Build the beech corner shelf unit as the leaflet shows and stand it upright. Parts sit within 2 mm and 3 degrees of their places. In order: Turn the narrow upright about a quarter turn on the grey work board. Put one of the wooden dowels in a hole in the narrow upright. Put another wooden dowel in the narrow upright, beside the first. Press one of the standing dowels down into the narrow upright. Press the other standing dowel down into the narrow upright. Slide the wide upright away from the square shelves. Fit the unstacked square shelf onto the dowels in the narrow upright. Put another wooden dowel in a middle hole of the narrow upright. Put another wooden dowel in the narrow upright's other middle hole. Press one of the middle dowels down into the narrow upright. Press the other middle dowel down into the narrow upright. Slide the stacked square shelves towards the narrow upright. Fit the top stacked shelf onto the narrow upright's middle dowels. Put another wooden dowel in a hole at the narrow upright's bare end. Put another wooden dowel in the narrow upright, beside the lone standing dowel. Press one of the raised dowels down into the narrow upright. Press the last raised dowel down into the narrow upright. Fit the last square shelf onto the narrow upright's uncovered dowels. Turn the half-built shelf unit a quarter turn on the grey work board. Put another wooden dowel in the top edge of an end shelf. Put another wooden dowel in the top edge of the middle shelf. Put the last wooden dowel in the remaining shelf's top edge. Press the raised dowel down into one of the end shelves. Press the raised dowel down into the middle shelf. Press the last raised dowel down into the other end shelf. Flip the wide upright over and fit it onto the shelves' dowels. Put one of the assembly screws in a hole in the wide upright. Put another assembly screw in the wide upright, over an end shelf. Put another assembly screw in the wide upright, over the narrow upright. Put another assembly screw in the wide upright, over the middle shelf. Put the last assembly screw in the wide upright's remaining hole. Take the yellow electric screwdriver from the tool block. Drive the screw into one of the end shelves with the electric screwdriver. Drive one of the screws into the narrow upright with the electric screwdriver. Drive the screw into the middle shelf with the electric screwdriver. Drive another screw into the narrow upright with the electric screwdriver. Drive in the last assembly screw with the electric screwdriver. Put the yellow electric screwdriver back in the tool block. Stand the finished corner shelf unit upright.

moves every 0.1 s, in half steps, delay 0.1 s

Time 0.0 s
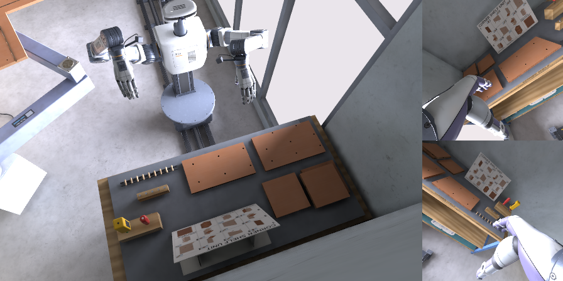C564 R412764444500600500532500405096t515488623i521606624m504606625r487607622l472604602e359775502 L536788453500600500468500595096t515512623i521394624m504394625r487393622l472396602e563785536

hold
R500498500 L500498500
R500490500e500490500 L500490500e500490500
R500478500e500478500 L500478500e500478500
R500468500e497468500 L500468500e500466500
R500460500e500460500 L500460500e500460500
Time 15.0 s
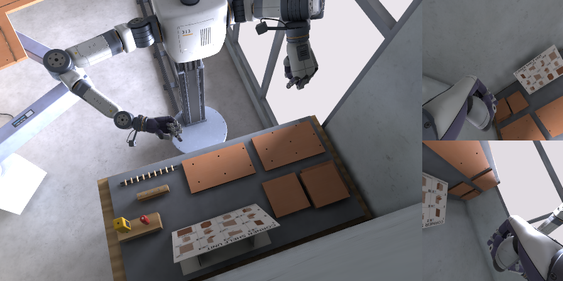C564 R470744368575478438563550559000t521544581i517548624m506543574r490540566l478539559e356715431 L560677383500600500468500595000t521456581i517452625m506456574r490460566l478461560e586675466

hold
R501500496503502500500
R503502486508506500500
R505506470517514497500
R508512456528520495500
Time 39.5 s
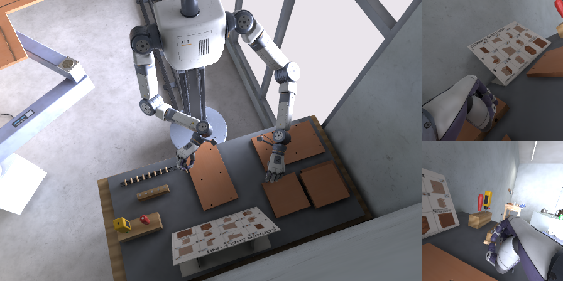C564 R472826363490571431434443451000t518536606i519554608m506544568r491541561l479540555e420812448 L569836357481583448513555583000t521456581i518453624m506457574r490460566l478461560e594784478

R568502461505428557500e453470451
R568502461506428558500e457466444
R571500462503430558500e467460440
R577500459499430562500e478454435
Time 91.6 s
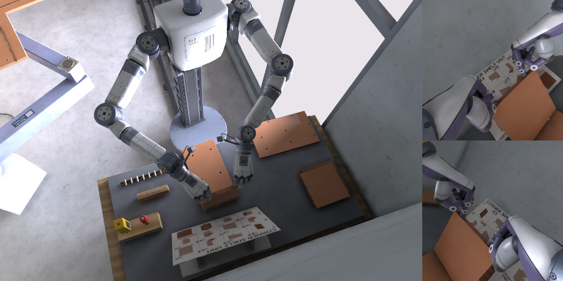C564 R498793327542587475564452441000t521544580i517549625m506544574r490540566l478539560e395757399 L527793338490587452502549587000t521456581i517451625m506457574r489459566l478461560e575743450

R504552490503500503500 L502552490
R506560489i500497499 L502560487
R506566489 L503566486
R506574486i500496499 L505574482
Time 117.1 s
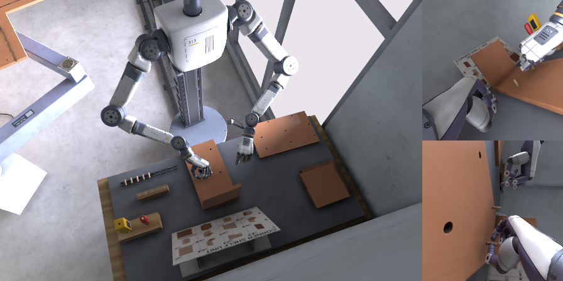C564 R490840358507562422599487498007t517529607i519560608m506544569r491541561l479540555e389782417 L534836380481583448513555583000t521456581i518452624m506457574r489459566l478461560e593782488

Ri499502500m500500503r500499503l500500502
R500496503m500500502r500499503l500500502
R500486508t500501500
R500466520m500500501
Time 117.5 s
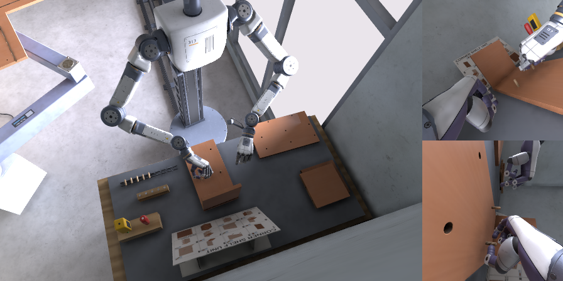C564 R490839359506562421599487498008t518530606i518563608m506543573r491540565l478540558e388782417 L534835380481583448513555583000t521456581i518452624m506457574r489459566l478461560e593782488

R498442533l500499501
R494428528 L500488500
R493432513503502497500 L499466501
R478446483512512486500 L480456491504490499500
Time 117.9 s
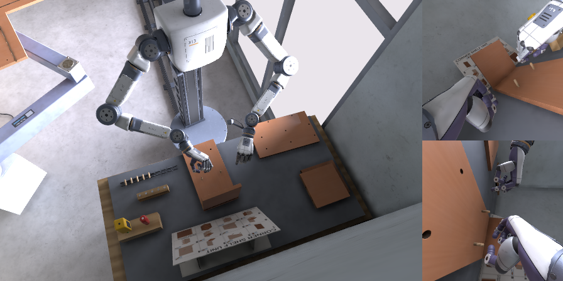C564 R489827364507562422599487498007t518531606i518563608m506543574r491540566l478539559e383775416 L533834380481583448513555583000t521456581i518452624m506457574r489459566l478461560e594780487

R447464454526528472500 L449462474511476500500
R420480432537538461500e459462515 L419476462518464499500
R411490425540542455500e460464516 L406490457523460498500
R411492425540544455500 L417504463520464497500
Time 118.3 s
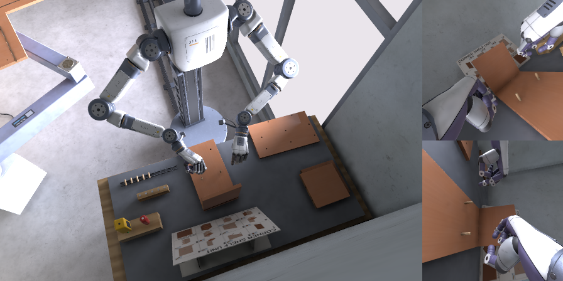C564 R478820354506575434592470474007t518531606i518563608m506543574r491540566l478539559e376768418 L523827374490588453498547588000t521456581i518452624m506457574r489459566l478461560e584777471

R412494429542544454500 L444520476513474499500
R415492429540544455500 L473522490507486499500
R415494429540544455500 L492512497503494500500
R420494435536540460500
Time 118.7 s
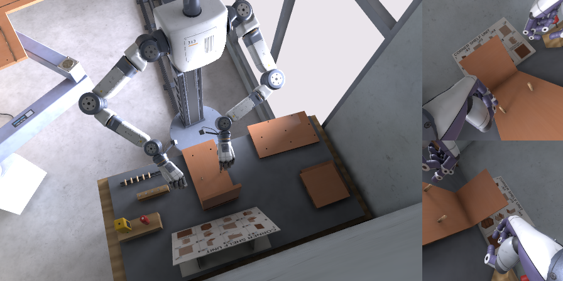C564 R460820340515589456565458437007t518531606i518563608m506543574r491540566l478539559e371762420 L513830370498592460484539591000t521456581i518452624m506457574r489459566l478461560e573780465

R434496447527532468500
R457500464519520479500 L499500499
R480500483
R497498497501502499500
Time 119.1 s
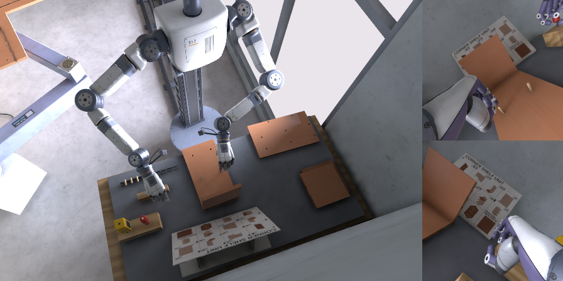C564 R448819330527591469542460418007t518531606i518563608m506543574r491540566l478539559e370759420 L512831370498592460483539590000t521456581i518452624m506457574r489459566l478461560e573781465

hold
hold
Rt504502501i499503502m500500502
Rt524514502i498517509m499500514r499499507l501500501
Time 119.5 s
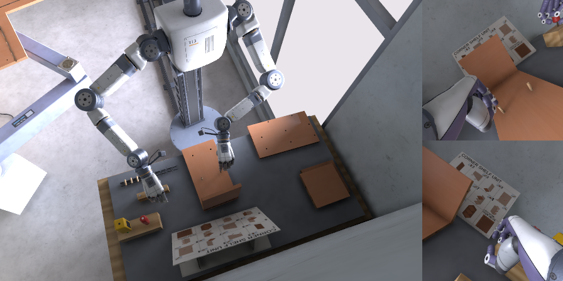C564 R448819330527591469541460418007t518531606i518563608m506543574r491540566l478539559e370759420 L513831370498591460483539590000t521456581i518452624m506457574r489459566l478461560e573781465

Rt542531495i501552507m497528545r498507532l500498514
Rt543547482i503568493m495580545r493548554l493521540
Rt523554470i509559481m499602517r493593534l482564538
Rt499547470i509532481m501580488r493593504l479579514
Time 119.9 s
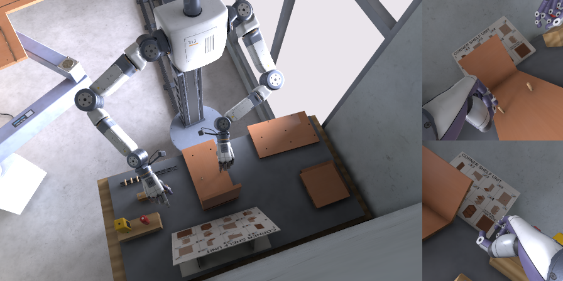C564 R448819330527591469541460418026t564565600i518622613m502590627r486560613l478545588e370759420 L513831370498591460483539590000t521456581i518452624m506457574r489459566l478461560e573781465

Rt489530479i507511491r499558482l484563488
Rt491512491i502499502m501508494
Rt496494505i495479518m499481512r501495503l499506495
Rt494477513i491447529m499433515r502452517l503479513
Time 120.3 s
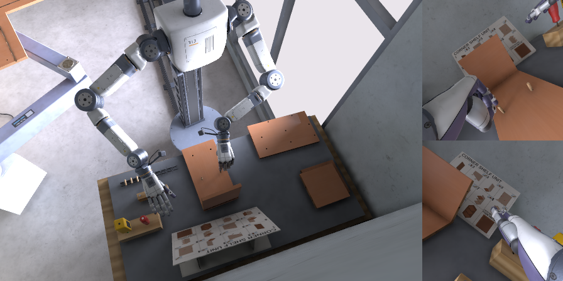C564 R448819330527591469541460418025t558603574i526640601m504647608r483638604l458620588e370759420 L513831370498591460483539590000t521456581i518452624m506457574r489459566l478461560e573781465

Rt484463513i492420523m501403483r506411495l511442512
Rt471455503i496428509m503420455r506415463l519424482
Rt472462495m503462452r504450447l515442462
Rt479475495l511476463
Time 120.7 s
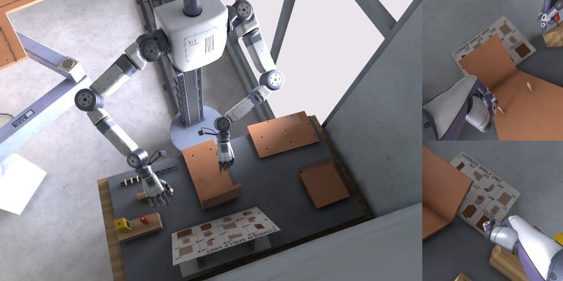C564 R448819330527591469541460418000t537563586i516559627m506546589r489545590l470548590e370759420 L513831370498591460483539590000t521456581i518452624m506457574r489459566l478461560e573781465

Rt490488496i501494498
Rt496496499i501495499r500500496l501499494
Rt498498498i500498499l500500496 L500504500
Rt499499499i500499500 L500510500
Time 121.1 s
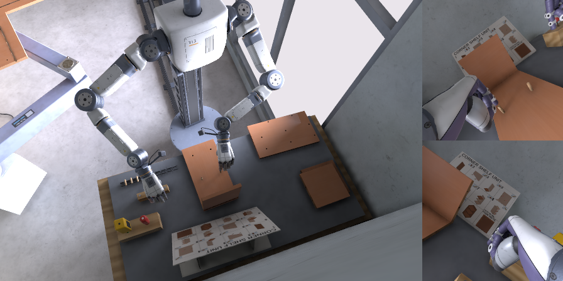C564 R448819330527591469541460418000t522545581i517548624m507544575r490541567l477538562e370759420 L513831370498591460483539590000t521456581i518452624m506457574r489459566l478461560e573781465

L500516500
L500522500e494504500
L500526500e493506501
L500528500e491508503
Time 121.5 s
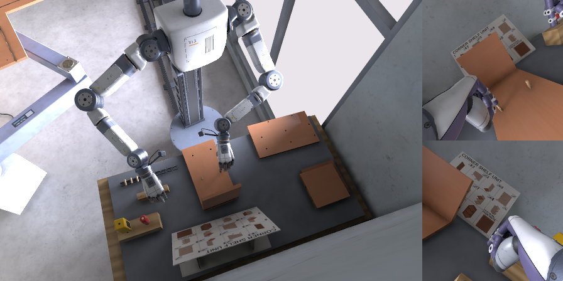C564 R448819330527591469541460418000t521544580i517548624m507544574r490541566l477539560e370759420 L513834370498591459483540590000t521456581i518452624m506457574r489459566l478461560e571782465

L501534501
L501540501i499500500
L503542500
hold
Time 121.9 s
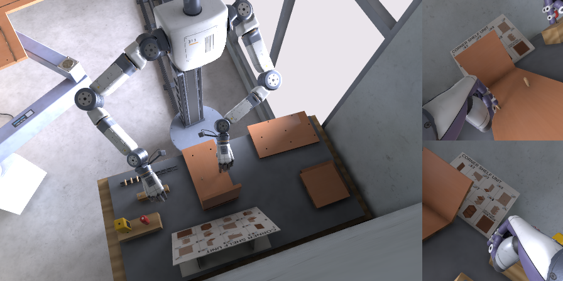C564 R448819331527591469541460418000t521544580i517547624m507544574r490541566l477539560e370759420 L512836370497591458483541590000t521456581i517451625m506457574r489459566l478461560e570783466

hold
hold
hold
L503522500
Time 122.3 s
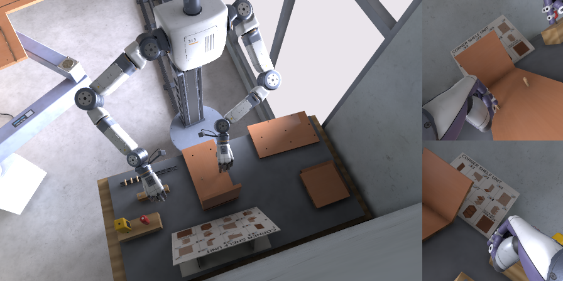C564 R448819331527591469541460418000t521544580i517547624m507544574r490541566l477539560e370759420 L512836370497591458483541589000t521456581i517451625m506457574r489459566l478461560e570783466

L503508500i500502499
L503494497
L503478497e509484492
L499462499i500501500e509478489
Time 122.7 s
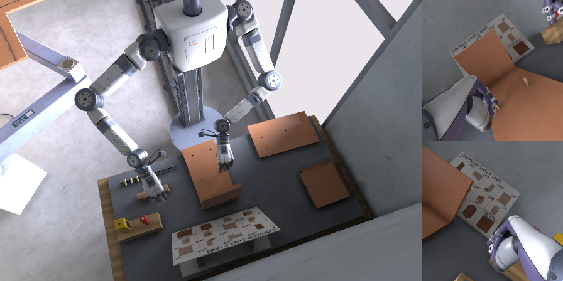C564 R448819330527591469541460418000t521544580i517547624m507544574r490541566l477539560e370759420 L512835370497591460483539590000t521456581i517453624m506457574r489459566l478461560e572782465

L486452497i500501500e502478484
L455466485i500500501e469488474
L424482471e436496462
L407496465e413502459
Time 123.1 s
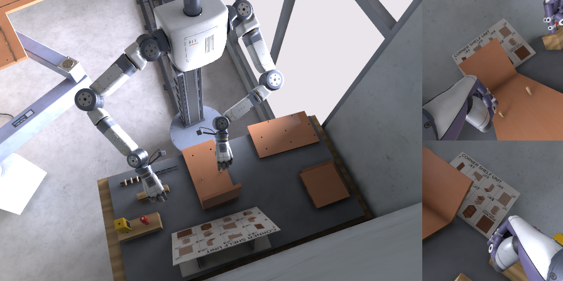C564 R449819331526591469541460418000t521544580i517547624m507544574r490541566l477539560e370759420 L507827368497591460483539590000t521456581i517453624m506457574r489459566l478461560e566779460

L409502466e411502466
L432514476e428506478
L459522487e449508491
L485520496
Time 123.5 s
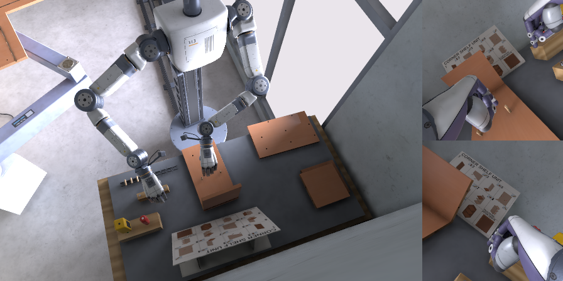C564 R448819330527591469541460418000t521544580i517547624m507544574r490541566l477539560e370759420 L491829361498592460483539591000t521456581i518453624m506457574r489459566l478461560e551780455

L496508499
hold
hold
L500506500
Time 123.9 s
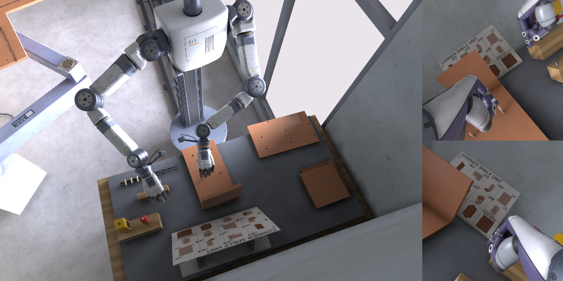C564 R448819330527591469541460418000t521544580i517547624m507544574r490541566l477539560e370759420 L489831361498591460483539590000t521456581i518453624m506457574r489459566l478461560e550780455

L500512500
L500520500
L500524500
L500528500
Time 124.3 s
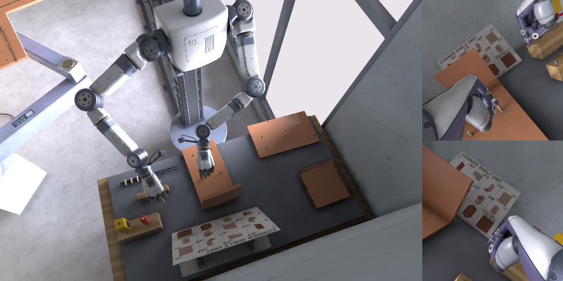C564 R448819330527591469541460418000t521544580i517547624m507544574r490541566l477539560e370759420 L489833361497592460483539590000t521456581i518453624m506457574r489459566l478461560e549782455

L501532501i500498501
L501536501e486524514
L503542500e483528517
L504540499i499500500e487522513
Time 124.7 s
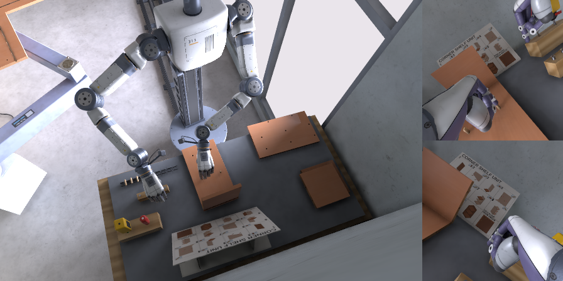C564 R448819331527591469541460418000t521544580i517547624m507544574r490541566l477539560e370759420 L488836361497591458484540590000t521456581i517451625m506457574r489459566l478461560e546785457

Li499501500
hold
hold
hold
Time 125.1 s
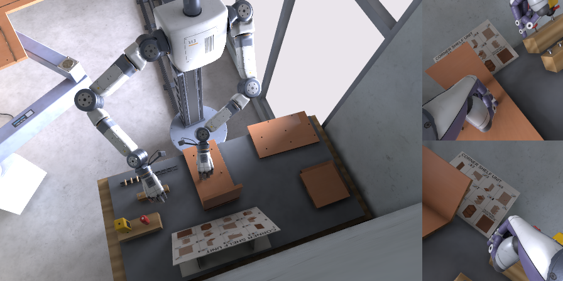C564 R448819330527591469541460418000t521544580i517547624m507544574r490541566l477539560e370759420 L488840361497591460484540590000t521456581i518454624m506457574r489459566l478461560e546786458

L506486497i499496501
L507466499
L506452497
L507452499
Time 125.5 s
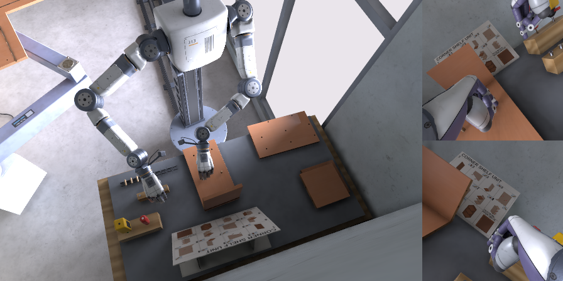C564 R448819330527591469541460418000t521544580i517547624m507544574r490541566l477539560e370759420 L489836361497592460483539590000t521456581i518454624m506457574r489459566l478461560e548785457

L503468500i499497501
Li500498501
hold
hold
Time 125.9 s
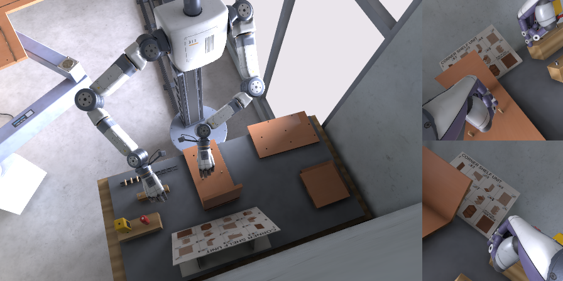C564 R448819330527591469541460418000t521544580i517547624m507544574r490541566l477539560e370759420 L489831361498592460483539590000t521456581i517452625m506457574r489459566l478461560e549784457

hold
hold
hold
L506504500
L510512499
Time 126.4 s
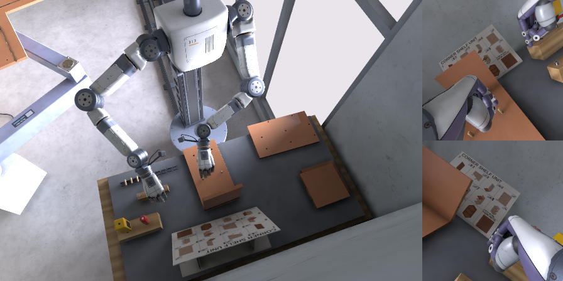C564 R448819330527591469541460418000t521544580i517547624m507544574r490541566l477539560e370759420 L489831361498591460483539590000t521456581i517452625m506457574r489459566l478461560e549784457

L510520499e504502501
L504524501e497502500
L500526500
L500528500
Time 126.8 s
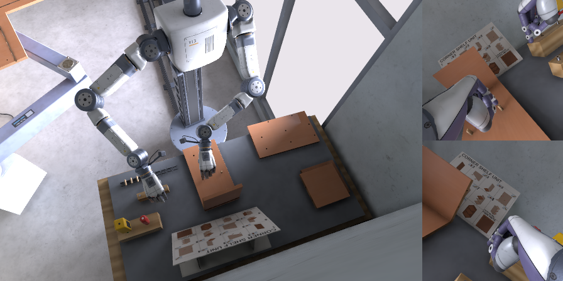C564 R448819330527591469541460418000t521544580i517547624m507544574r490541566l477539560e370759420 L491835361498591460483539590000t521456581i517452625m506457574r489459566l478461560e549785457

L500528500
L501536501
L503538500i500501500
Li500503499
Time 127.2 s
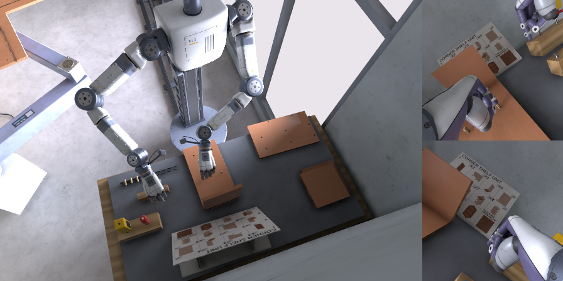C564 R448818331527591469541460418000t521544580i517547624m507544574r490541566l477539560e370759420 L490836361497591458483541590000t521456581i517450625m506457574r489459566l478461560e548786458

hold
Li500504499
Li500504499
Li501504499
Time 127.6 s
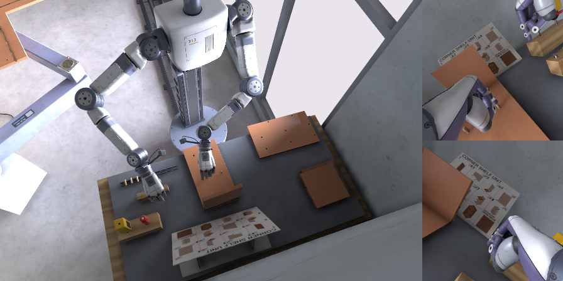C564 R448819331527591469541460418000t521544580i517547624m507544574r490541566l477539560e370759420 L490836361497591458483541590000t521456581i517450625m506457574r489459566l478461560e548786458

L504528499i501505498
L503510497
L503490497i501506498
L503472497
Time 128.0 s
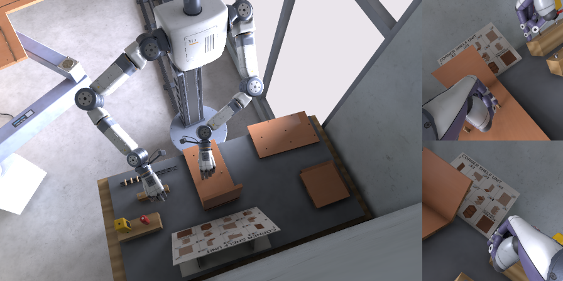C564 R448819331527591469541460418000t521544580i517547624m507544574r490541566l477539560e370759420 L491836361497591459483540590000t521456581i517451625m506457574r489459566l478461560e549785458

L500464500i501505498e513482490
R500498503 L500476503i500499500
Li499497501
Li499497501
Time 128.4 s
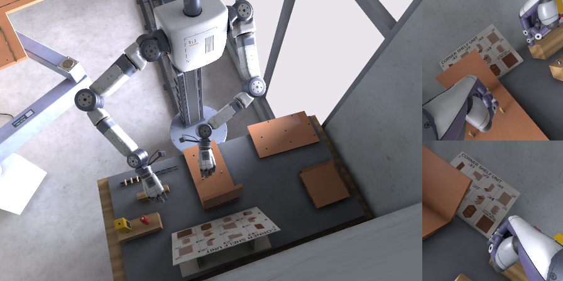C564 R448819330527591469541460418000t521544580i517547624m507544574r490541566l477539560e370759420 L491830361498591460483539590000t521456581i518456623m506457574r489459566l478461560e551783457

Li499498501
hold
L500498500
hold
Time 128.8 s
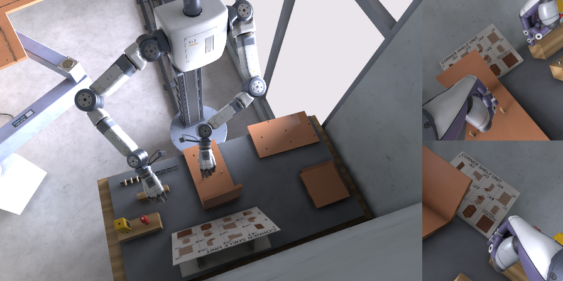C564 R448819330527591469541460418000t521544580i517547624m507544574r490541566l477539560e370759420 L491831361498592460483539590000t521456581i517452625m506457574r489459566l478461560e551783457

hold
Re497498497 Le501506499
Re497500497 Le504510496
Re496504499 Le504512496
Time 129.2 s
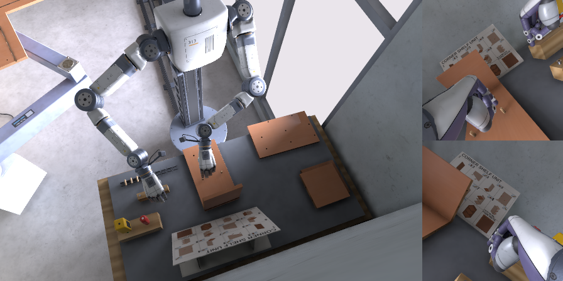C564 R448819330526591469542460418000t521544580i517547624m507544574r490541566l477539560e369759420 L491831361498592460483539590000t521456581i517452624m506457574r489459566l478461560e551784456

R500498500e494506500 Le504514496
Re494508500 Le507516496
Re494512500 L500498500e507518493
Re494512500 Le507518493
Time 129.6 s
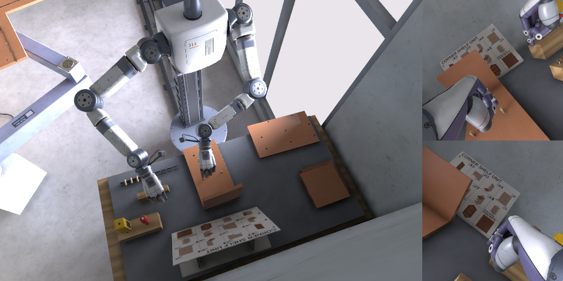C564 R448819330527591469541460418000t521544580i517547624m507544574r490541566l477539560e368761420 L491830361497591460483539590000t521456581i517452624m506457574r489459566l478461560e553787455

Re493514501 Le507520493
Re493516501 Le507522493
R500498500e493520501 Le507524493
Re494522503 Le509524492
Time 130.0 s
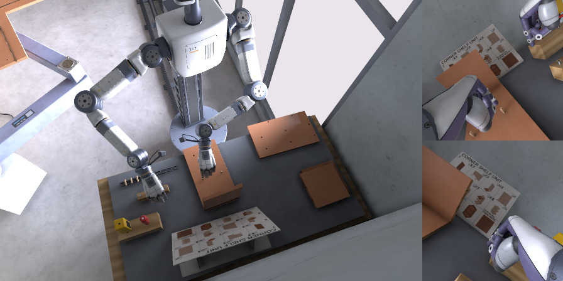C564 R448819330527591469541460418000t521544580i517547624m507544574r490541566l477539560e367764420 L491830361498591460483539590000t521456581i517452624m506457574r489459566l478461560e554792454

Re494524503 Le507524490
Re494524503 Le506524492
Re494524503 Le506524492
Re496526501 Le506524492
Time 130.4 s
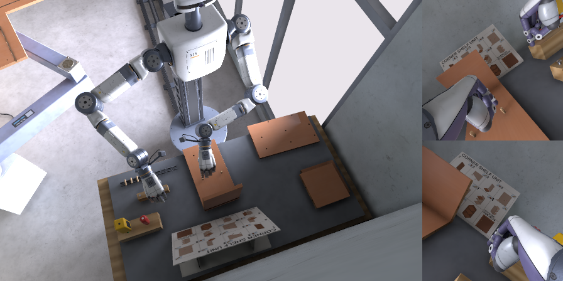C564 R448819330526591469541460418000t521544580i517547624m507544574r490541566l477539560e366769420 L491830361498592460483539590000t521456581i517452624m506457574r489459566l478461560e556797452

Re496528501 Le506524492
Re497530503 Le503526492
Re497532503 Le503524492
Re497532503 Le503524492
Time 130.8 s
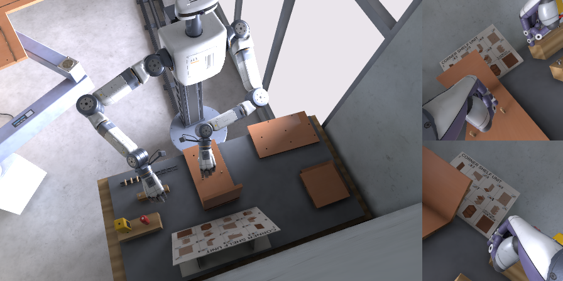C564 R448819330526591469541460418000t521544580i517547624m507544574r490541566l477539560e365775421 L491830361498591460483539590000t521456581i517452624m506457574r489459566l478461560e557802451

Re499530501 Le503522492
Re499532501 Le503522492
Re499532501 Le502522493
Re500532500 Le502522493
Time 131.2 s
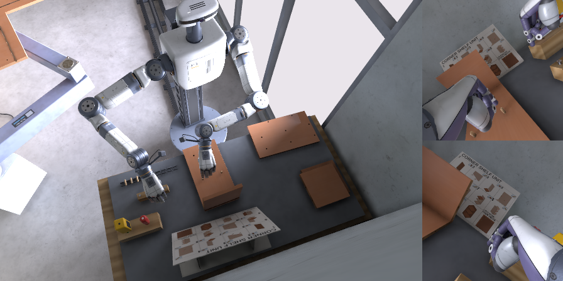C564 R448819330527591469541460418000t521544580i517547624m507544574r490541566l477539560e365782421 L491830361498592460483539590000t521456581i517452624m506457574r489459566l478461560e557807449

Re500534500 Le500520492
Re500534500 Le500520492
R500502500e501534499 Le500520492
Re501536499 L500502500e500520492
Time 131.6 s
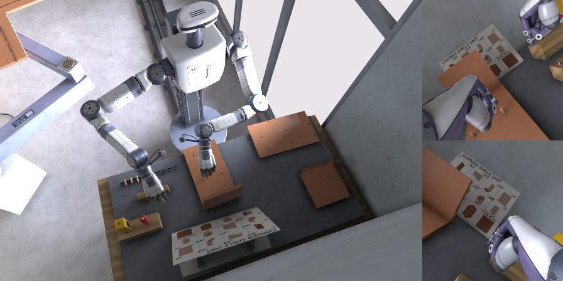C564 R448819330527591469541460418000t521544580i517547624m507544574r490541566l477539560e364789421 L491830361498591460483539590000t521456581i517452624m506457574r489459566l478461560e557811447

Re503540497 Le500522492
Re503536497 Le499518493
Re503528497 Le499514496
Re503520497 Le499510496
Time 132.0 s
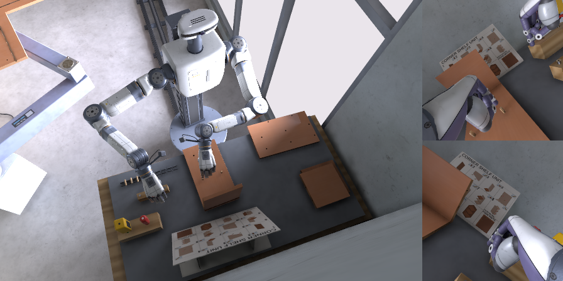C564 R448819330527591469541460418000t521544580i517547624m507544574r490541566l477539560e365796421 L491830361498592460483539590000t521456581i517452624m506457574r489459566l478461560e557815446

Re501516499 Le500510497
Re501514499 Le500508497
hold
hold
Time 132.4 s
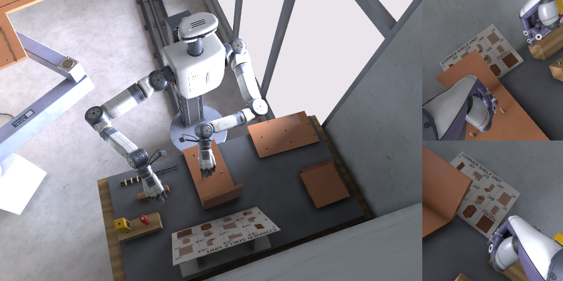C564 R448819330527591469541460418000t521544580i517547624m507544574r490541566l477539560e365799420 L491830361497592460483539590000t521456581i517452624m506457574r489459566l478461560e557816446

R500502500
hold
hold
hold
Lt509485509i503491503m499503491r501503493l500501495
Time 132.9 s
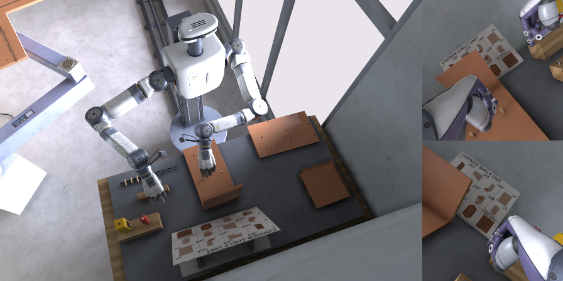C564 R448819330527591469541460418000t521544580i517547624m507544574r490541566l477539560e365799420 L491830361497591460483539590000t521456581i517452624m506457574r489459566l478461560e557816446

Lt510485509
Lt511494514i502491502m500503491
Lt514517519i501485502m500501496r500501497
Lt516527519i500486501
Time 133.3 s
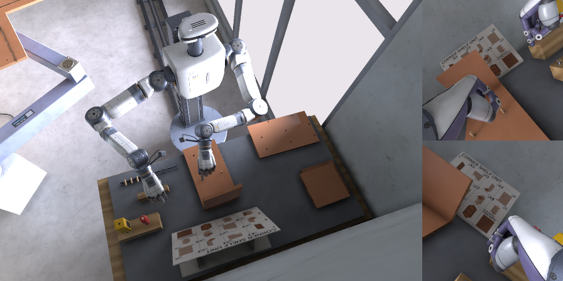C564 R448819330527591469541460418000t521544580i517547624m507544574r490541566l477539560e365799420 L491830361498591460483539590000t533449597i519440628m506460564r490462559l478462555e557816446

Lt517524515i500486502
Lt518520509i501486500
Lt519517504i501486500
Lt519519501i501482499
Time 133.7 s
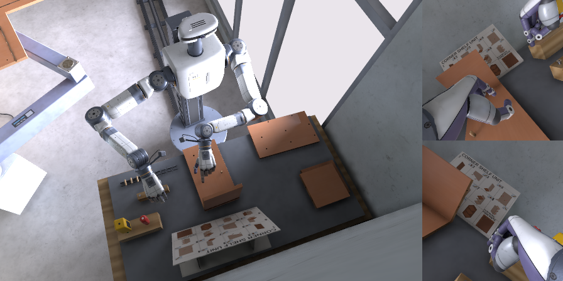C564 R448819330527591469541460418000t521544580i517547624m507544574r490541566l477539560e365799420 L491830361498591460483539590023t556478613i520420629m505460564r490463558l478462555e557816446

Lt516520498i501481497
Lt516519495i500484497
Lt516516491i500486497
L503498500t516511488i500487496
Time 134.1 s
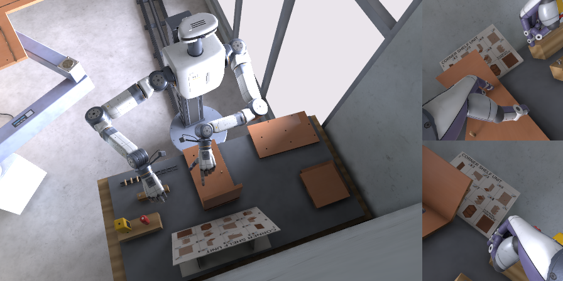C564 R448819330527591469541460418000t521544580i517547624m507544574r490541566l477539560e365799420 L491830361498591460483539590057t577502609i521401626m505460564r490463558l478462555e557816446

L516480502500498500500t516504486i501490497e520472497
L537464503t516498485e544440499
L579470507499494501500t516495485e573444515
L616484510499490501500t514494485e594474537
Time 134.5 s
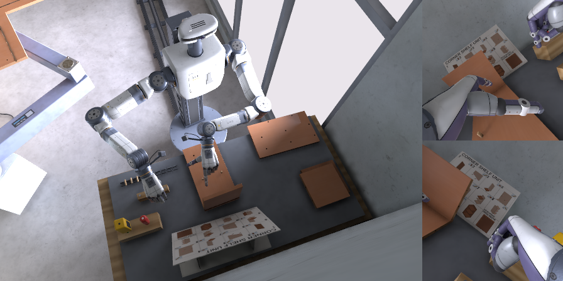C564 R448819330527591469541460418000t521544580i517547624m507544574r490541566l477539560e365800420 L499825361498591459481540590063t597504591i522392623m505460564r490463558l478462555e566808447

L637498512501490501500t512494486e594502548
L638500511500490503500t512493484e590512555
L636502511499490501500t511492482e584516561
L636502513500490500500t510492481
